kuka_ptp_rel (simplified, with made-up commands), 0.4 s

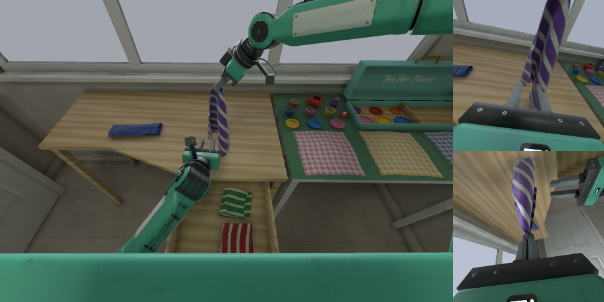R joints 119 23 -121 93 133 -36 153, 641 27 1067, 17 59 -79, -97 25 -2, 2. L joints 7 12 -40 127 -28 -65 39, 550 66 903, 95 -10 -31, -11 -99 1, 28. Torso joints 610. Base. Head 0 52. Camera 130 0 1394, 61 0 -79, 0 -100 0

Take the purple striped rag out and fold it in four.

R: GRIP(0.1)
L: PTP_REL {A1 1.84, A2 -2.48, A3 0.85, A4 -4.35, A5 -1.91, A6 0.09, A7 1.17}
L: GRIP(25.2)
